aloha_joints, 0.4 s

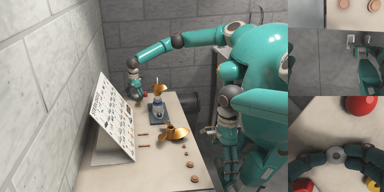R joints 73 56 -71 67 85 -74 -114, 564 -331 800, 2 0 -100, -77 63 -1, 24, tips 0 -21 130, 12 19 131, -12 20 131. L joints 54 97 -52 143 -94 75 -27, 276 308 907, 0 0 -100, 0 -100 0, 126, tips 0 75 145, 12 -74 147, -12 -74 147. Torso joints 472. Base. Camera 535 842 1453, -2 -88 -47, -100 5 -5
[0.934, 1.696, -0.914, 2.493, -1.635, 1.314, -0.479, 1.00, 0.000, 0.075, 0.145, 0.012, -0.074, 0.147, -0.012, -0.074, 0.147, 1.275, 0.974, -1.235, 1.164, 1.479, -1.295, -1.998, 0.19, 0.000, -0.021, 0.130, 0.012, 0.019, 0.131, -0.012, 0.020, 0.131, 0.472, 0.000, 0.000, 0.000]

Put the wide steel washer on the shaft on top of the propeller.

[0.935, 1.696, -0.913, 2.492, -1.635, 1.314, -0.479, 1.00, 0.000, 0.075, 0.145, 0.012, -0.074, 0.147, -0.012, -0.074, 0.147, 1.273, 0.971, -1.235, 1.160, 1.478, -1.293, -2.000, 0.07, 0.000, -0.017, 0.127, 0.012, 0.015, 0.129, -0.012, 0.015, 0.128, 0.471, 0.000, 0.000, 0.000]
